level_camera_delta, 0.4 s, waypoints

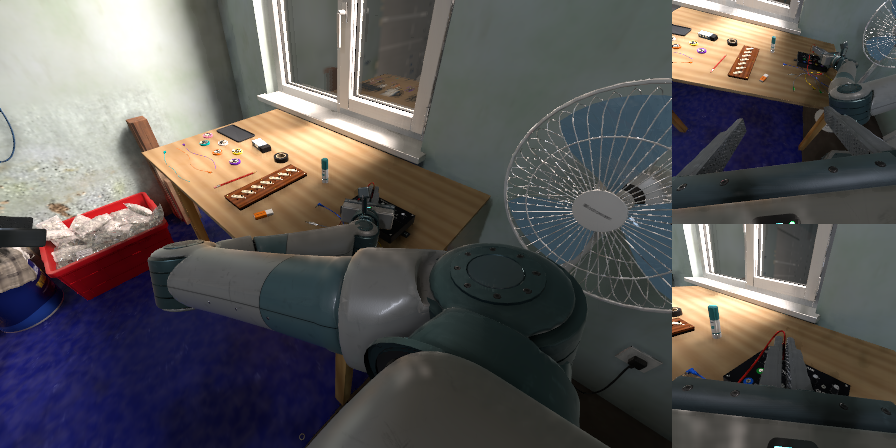R 114 477 671, 22 18 96, 97 2 -22, 6. L -470 289 301, 59 57 57, 80 -30 -53, 128. Camera 584, 0 67 74, 100 0 0

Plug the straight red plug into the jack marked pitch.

R523517521511501495494 L500500499
